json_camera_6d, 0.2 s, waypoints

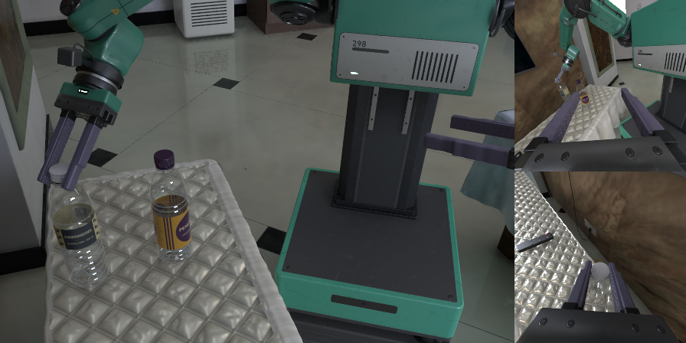R -282 10 718, -29 93 -22, -93 -22 31, 31. L 247 -51 655, -78 -23 59, 63 -33 70, 80. Camera 648, 0 -83 -56
{"right": {"position": [-0.282, 0.010, 0.718], "rotation": [-0.238, -0.296, -0.925, -0.926, -0.219, 0.308], "gripper": 0.031}, "left": {"position": [0.247, -0.051, 0.655], "rotation": [-0.026, -0.916, -0.400, 0.631, -0.325, 0.704], "gripper": 0.080}}

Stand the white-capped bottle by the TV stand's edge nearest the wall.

{"right": {"position": [-0.282, 0.009, 0.718], "rotation": [-0.240, -0.300, -0.923, -0.924, -0.220, 0.312], "gripper": 0.028}, "left": {"position": [0.247, -0.051, 0.655], "rotation": [-0.026, -0.917, -0.399, 0.631, -0.325, 0.705], "gripper": 0.080}}
